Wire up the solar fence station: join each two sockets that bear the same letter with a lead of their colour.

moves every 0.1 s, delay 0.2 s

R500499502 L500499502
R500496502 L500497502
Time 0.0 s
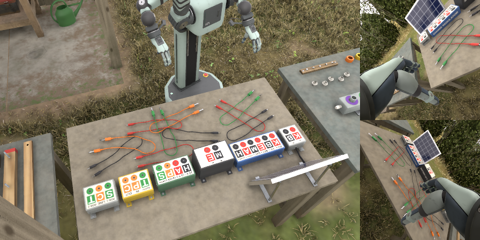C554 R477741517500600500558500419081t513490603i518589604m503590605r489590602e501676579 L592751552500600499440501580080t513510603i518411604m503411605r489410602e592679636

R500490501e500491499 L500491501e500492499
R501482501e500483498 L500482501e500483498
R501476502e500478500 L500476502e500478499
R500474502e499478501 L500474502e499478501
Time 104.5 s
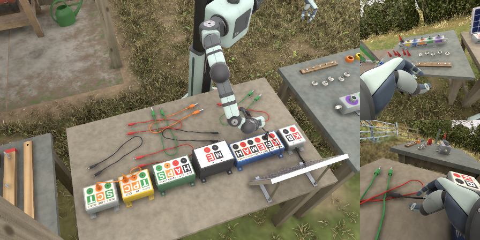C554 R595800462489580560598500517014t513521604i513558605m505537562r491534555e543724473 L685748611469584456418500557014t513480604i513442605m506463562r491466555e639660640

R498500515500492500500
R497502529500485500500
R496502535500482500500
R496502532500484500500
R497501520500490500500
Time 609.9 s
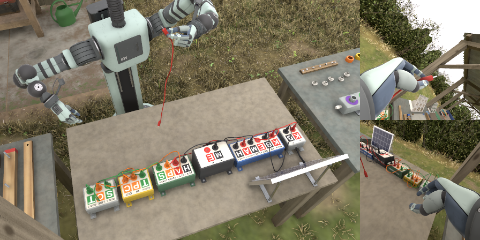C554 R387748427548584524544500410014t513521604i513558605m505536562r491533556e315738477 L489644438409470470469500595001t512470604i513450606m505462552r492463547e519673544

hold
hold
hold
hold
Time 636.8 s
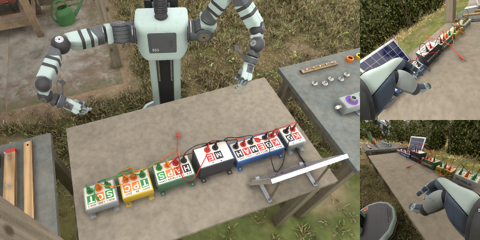C554 R381776465551571549570500428014t513521604i513558605m505536562r491533556e356718514 L568747481454589497490499600014t513479605i512442605m506463563r492466556e557659539

L504500505
R500500501
hold
hold
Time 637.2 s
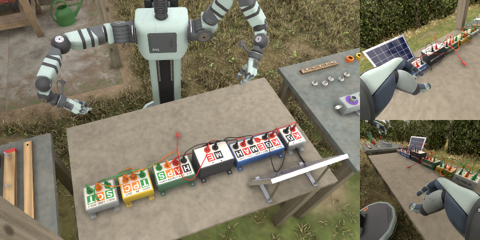C554 R381776465551571549570500428014t513521604i513558605m505536562r491533556e356718514 L572747485447584490483500598014t513479605i512442605m506463563r492466556e560660539

hold
hold
R502499502
hold
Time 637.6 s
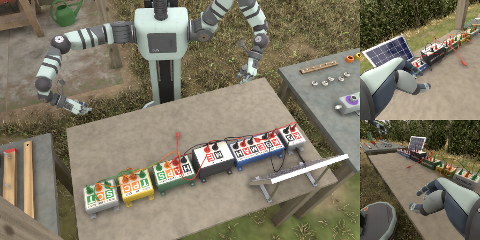C554 R381776465551571549570500428014t513521604i513558605m505536562r491533556e356718514 L571747485447584491483500599014t513479605i512442605m506463563r492466556e560660539

hold
hold
B500500503
B500501510
B500503522
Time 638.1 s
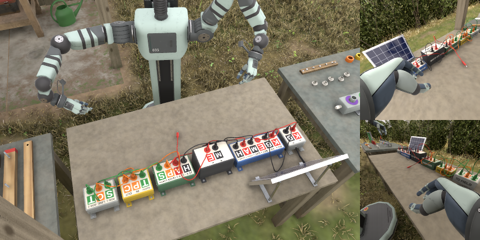C554 R382776466551571549570500429014t513521604i513558605m505536562r491533556e356719515 L571747485447584491483500599014t513479605i512442605m506463563r492466556e560660540

B500505533
B499506544
R502498501 B499508553
B499509562
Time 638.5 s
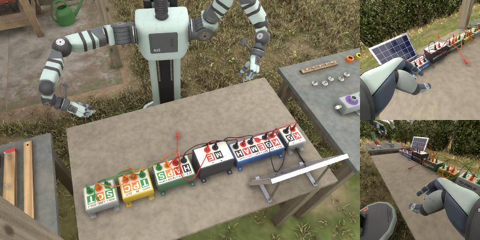C554 R391776459547571553575500434014t513521604i513558605m505536562r491533556e363719504 L579747493448584487476500597014t513479605i512442605m506463563r492466556e564660548

B499510568
B499510573
B499510576
B499511579
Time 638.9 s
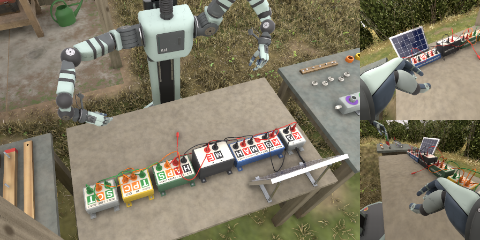C554 R417776446536571561586500449014t513521604i513558605m505536562r491533556e382718484 L595747515451584477458500591014t513479605i512442605m506463563r492466556e570660567

B499511579
L500500502 B499511577
B498510573
B498509568
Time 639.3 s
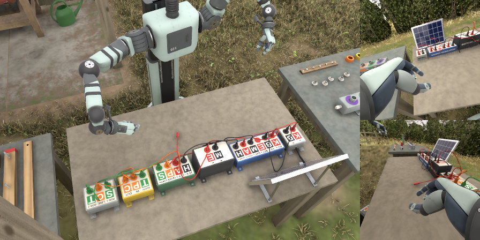C554 R452776437520571568596500471014t513521604i513558605m505536562r491533556e409718466 L609747546458584466438500578014t513479605i512442605m506463563r492466556e572660590

B499508561
B500508553
B500506544
B500505534
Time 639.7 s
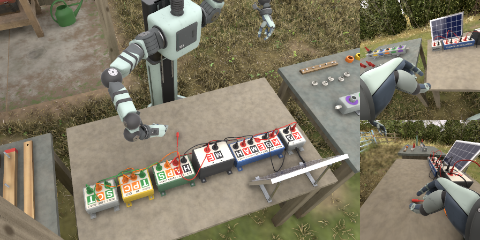C554 R482776436507571570600500491014t513521604i513558605m505536562r491533556e432718456 L614747574465584458423500564014t513479605i512442605m506463563r492466556e570660609

B500503522
B500502511
hold
hold
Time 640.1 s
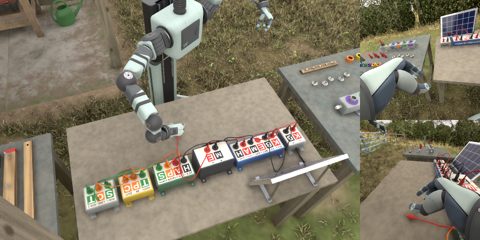C554 R496776438500571571600500500014t513521604i513558605m505536562r491533556e442718454 L615747587469584456418500557014t513479605i512442605m506463563r492466556e568660616

hold
hold
hold
R500516500
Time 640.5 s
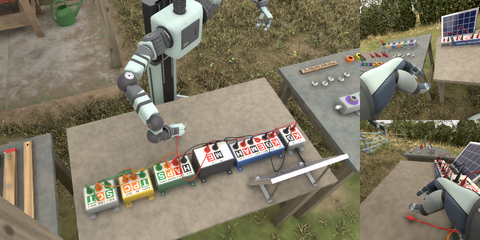C554 R495776437500571571600500500014t513521604i513558605m505536562r491533556e442718454 L615747586469584456418500557014t513479605i512442605m506463563r492466556e568660616

R500533499
R500543499500501500500
R500545501
R499539503
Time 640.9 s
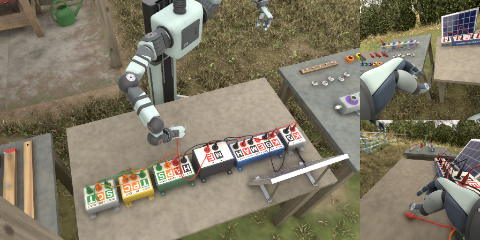C554 R496785437500571571600500500014t513521604i513558605m505536562r491533556e444723453 L615747587469584456418500557014t513479605i512442605m506463563r492466556e568660616

R500529504500501499500
R500515503
hold
R500499501
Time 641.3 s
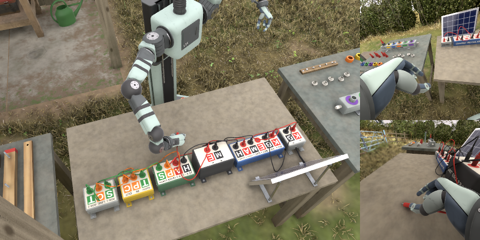C554 R496800437501570571600500499014t513521604i513558605m505536562r491533556e445730452 L615747587469584456418500557014t513479605i512442605m506463563r492466556e568660616

hold
R499500502
R499502504500499500500
R498505507
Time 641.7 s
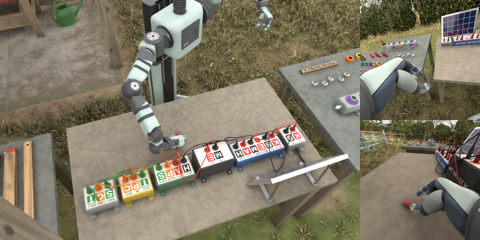C554 R496801438501571571600500498014t513521604i513558605m505536562r491533556e445730453 L615747587469584456418500557014t513479605i512442605m506463563r492466556e568660616

R498507508500499500500
R498507507
R499506506499499500500
R499506505
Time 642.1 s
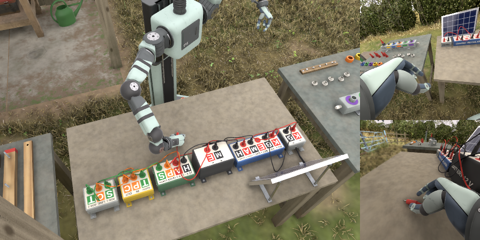C554 R495804440500571571600500500014t513521604i513558605m505536562r491533556e444731453 L615747587469584456418500557014t513479605i512442605m506463563r492466556e568660616

R499506504
R499505503
hold
hold
